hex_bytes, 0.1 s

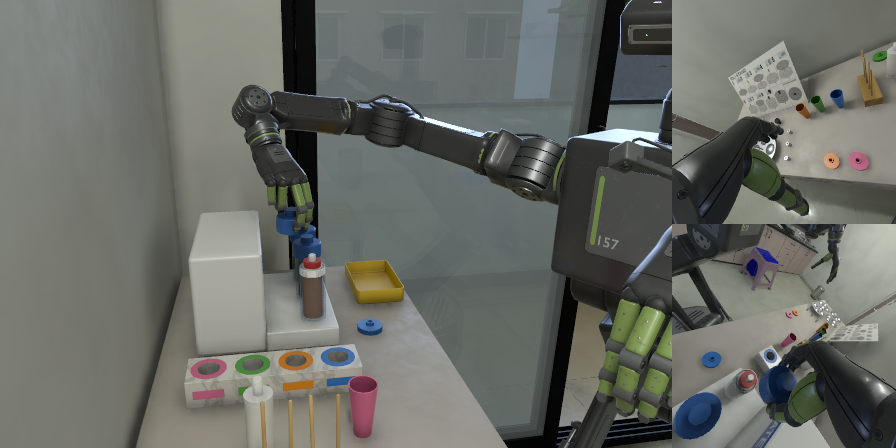R -83 304 942, 1 100 1, 57 0 -82, 51, tips 16 13 124, 24 80 125, 6 79 125, -10 42 56, -22 41 51. L 279 276 415, 0 100 0, 79 0 61, 96, tips 15 12 123, 21 -106 124, 4 -106 125, -13 -107 122, -28 -104 102. Base. Camera 553, 0 32 95, 100 0 0

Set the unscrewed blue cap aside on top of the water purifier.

76E7D27F57F98058D29EF800800800800800800800800800800800800800800800800800800800800800000800800800800800800800800800800800800800800800800800800
